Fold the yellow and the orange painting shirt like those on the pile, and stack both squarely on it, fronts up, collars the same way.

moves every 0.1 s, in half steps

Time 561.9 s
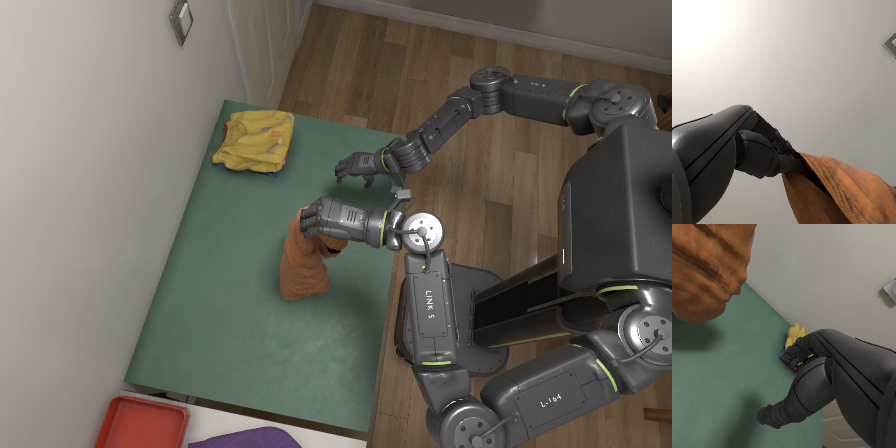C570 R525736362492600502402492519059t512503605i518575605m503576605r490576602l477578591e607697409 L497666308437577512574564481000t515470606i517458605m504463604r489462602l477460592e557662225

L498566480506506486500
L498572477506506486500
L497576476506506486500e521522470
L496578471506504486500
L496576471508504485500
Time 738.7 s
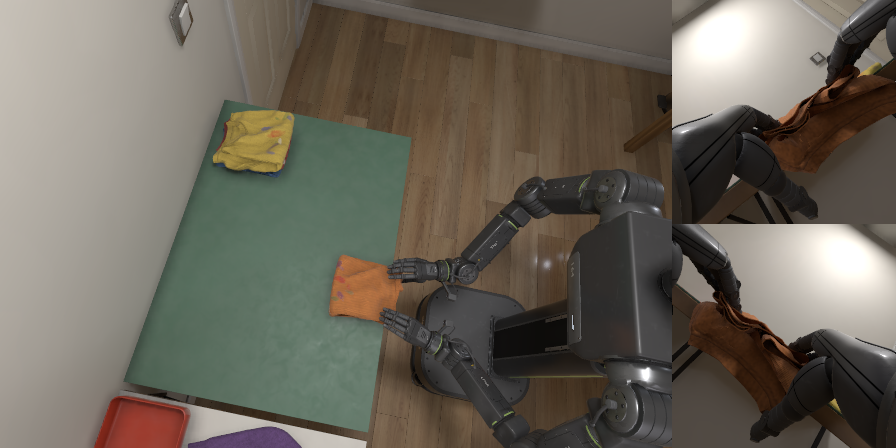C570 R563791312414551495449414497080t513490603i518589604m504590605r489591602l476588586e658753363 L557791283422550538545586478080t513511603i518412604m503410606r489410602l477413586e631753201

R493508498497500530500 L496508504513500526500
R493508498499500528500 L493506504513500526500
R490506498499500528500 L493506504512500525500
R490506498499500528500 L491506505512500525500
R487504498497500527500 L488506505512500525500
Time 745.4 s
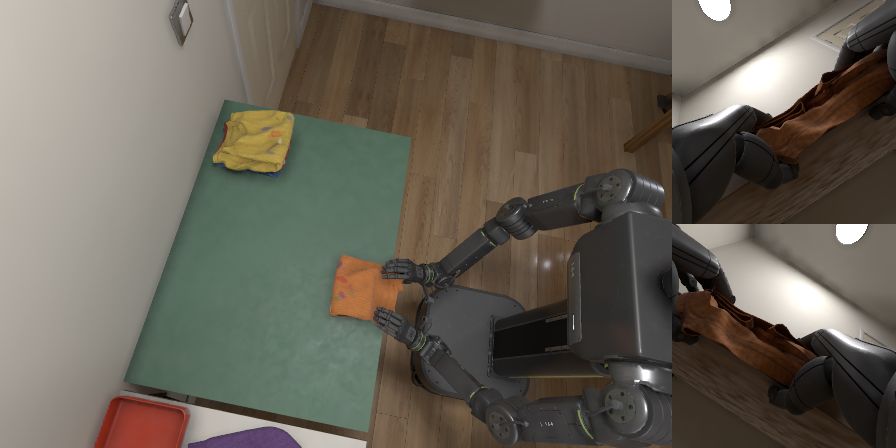C570 R554791312402517494483401499031t514526603i518571605m503571606r489569602l477563592e644755348 L549791286412517543515598492032t513471602i518427605m503426605r490428602l477429592e619755220

Lt499506502i500502500m500501500l500501500
Lt500497500i500507500m500503500r500504500
Rt500501499i499490499 Lt501483495i500512499m501506499
Rt499500500i499491499m500493499r500499500 Lt502480493i500514499m501508499
Rt500499500 Li499514499r500505500
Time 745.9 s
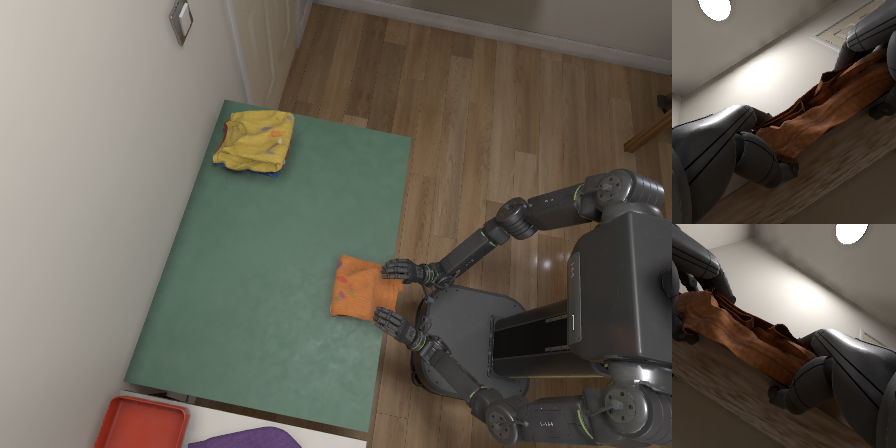C570 R554791312402517494483401499032t513526603i517571605m503571606r489569602l477563592e644755348 L549791286412517543515599492031t513471603i518427605m504426605r489428602l477430592e619755220

R503506500t500501500 L503504500t501488495i499513499r500503500l500501500
Ri500490500m500492499 Lt501489496i499512499
L503506500t501490497i500511500m500506500r500502500
L504504499t501491497
R504504499t500502499i500489499 L507502499m500506499
R507500499t500503499 L509498498
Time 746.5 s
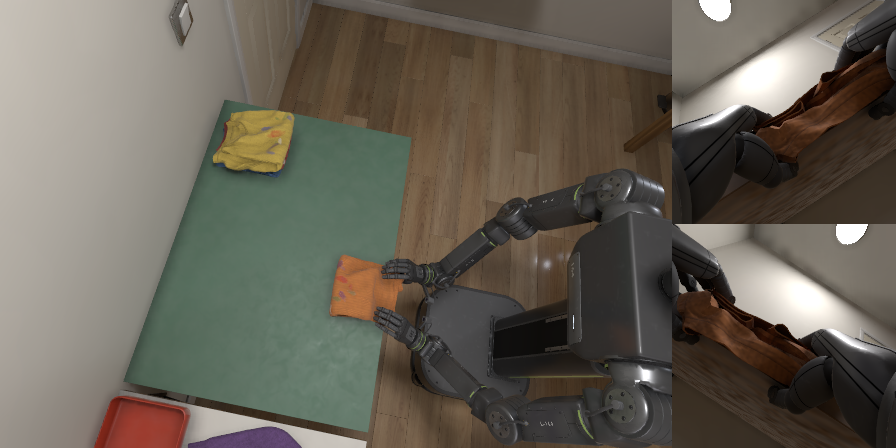C570 R554791312402517494483401499032t513526603i518571606m503571606r489569602l477563592e644755348 L549791286411517543515599492032t513471603i518427605m503426606r489427602l477431592e619755220

R510498499i500488499 L510496499t501489496i499513499m500507499
R511496498i500489499 L511494498
R513494496 L514492498
R516494496t500502499i500491499l500499500 L516490496
R516492496t500501500i500493500 L517490498499500499500t501489496i500510499
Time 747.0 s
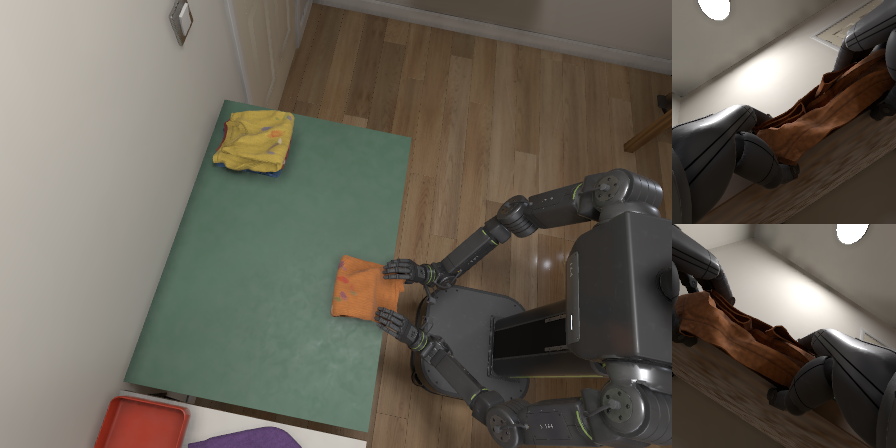C570 R555790312402518494482402499031t513524603i518568605m503568606r489568602l477563592e646756350 L550790286412518543516598492032t512474604i517430605m503428605r489428602l477431592e621755218

R516492496500500497500t500501500i500495500m501496499 L517488498500500497500t501490497i500508500r500502500l500501500
R516490496t501500500l500499500 L519488497t501491498i500505500m500503500
R516490496499500496500t501500500 L519488497500500497500t501493498i500504500m500501500
R514490498499500496500i500498500 L517488498497502497500t501493499i500502500l500501500
R514490498502500496500t500501500 L516488496497502497500t501494499i500501500
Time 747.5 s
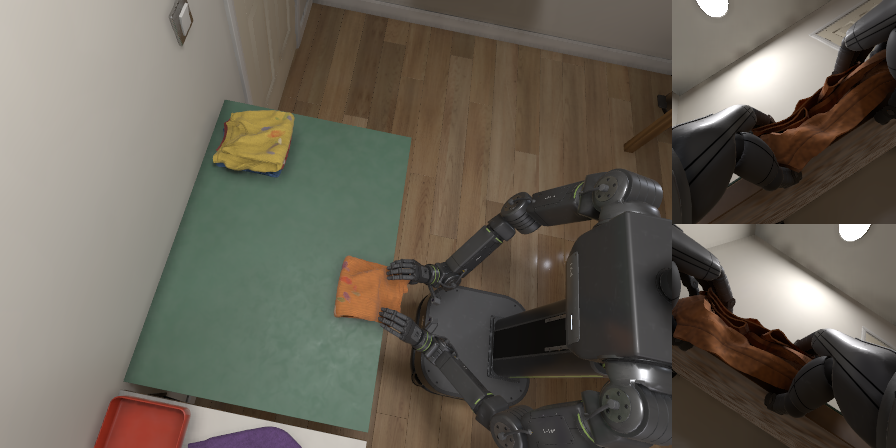C570 R558789311402520494480402499034t513518604i518565606m504565605r489568602l477562592e649756353 L552789285412520543518598491036t512480605i517432605m503430605r489430602l477433592e623755214

R513492499502500496500 L516490496497500497500t501494499
R513494496t500501500 L517490498500500497500
R513496499500500497500l500499500 L514494498500500497500t501493499i500499500m500499500
R510498499500500497500 L510498499499500496500t500497499
R507500499499500496500 L507500499
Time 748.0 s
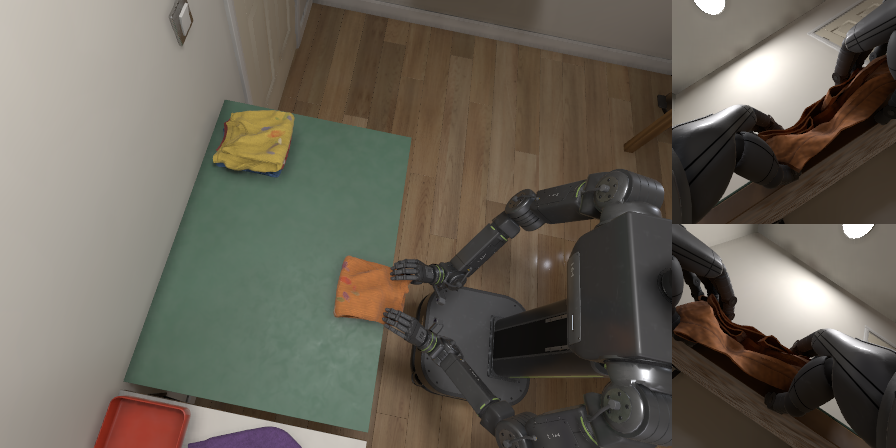C570 R560788311403523494477403498032t513519604i518564606m504564605r489568602l477561592e652755355 L555787285413523543521597490032t513475604i517432605m503430605r489430602l477433592e624755211

L507500499497500497500t500501500
R504498499
hold
R503498500
hold
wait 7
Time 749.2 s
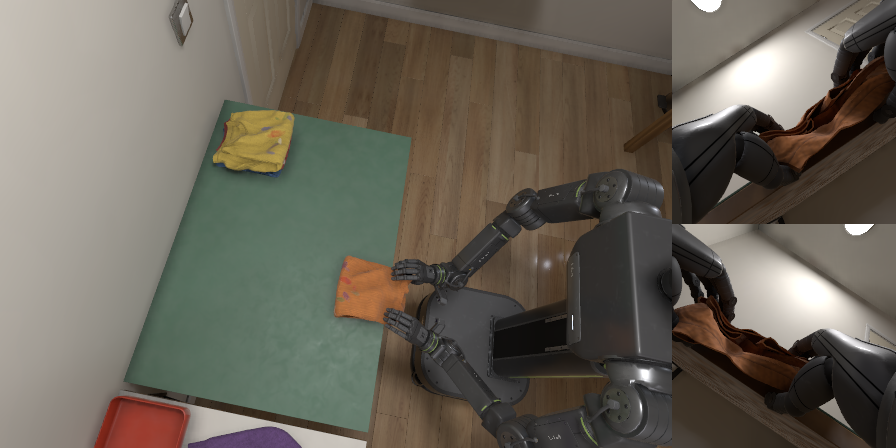C570 R561788311403524494476403499032t513519604i518564606m504564605r489568602l477561592e653755355 L556788285413525543522597489033t513476604i517431605m503429605r489430602l477433592e625755210

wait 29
R501496499501500499500 L500494500
R501494499t500505499i500497499m500498500r500499500 L500492500499500499500t500495499i500502500m500501500r500501500
R501490501502500496500t501512497i500494499m500496500r500498500 L500490500499500496500t501488497i500506500m500503500r500502500
R501490501t501520494i500490498m500494499r500497500 L501490499t502481493i500511499m500506499r500503500
R501490501500500494500t501518494i500490498m500494499r500497499l500499500 L501488499499500496500t502483493i500510498m500506499r500503500l500501500
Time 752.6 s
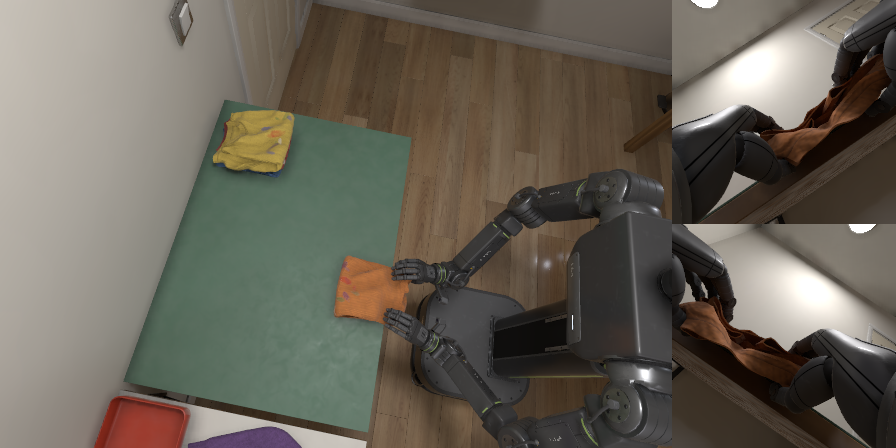C570 R561786311404526494474404498012t514534601i518557604m504560604r489566602l477561592e653755357 L555786285414527543524596488013t514462600i517439605m503433605r489433602l477433592e625754208

R501490499t501513496i500491498m500494499r500497499l500497500 L503488500t501488495i500509498m500506499r500503500l500503500
R501490499i500493499r500497500l500496500 L501488501497500497500i500506499m500504500r500503500l500504500
R501490499500500497500t501507498m500496499l500496500 L501490501t500494499i500506499m500504500r500503499
R500490500i499492498m500496499r500498500l500497500 L500490500497500497500t500494498i500507499r500503499l500502500
R500490500500500494500t501508497i499491498m500495499r500497500l500497500 L501490499t501493498m500503500r500503500l500502500
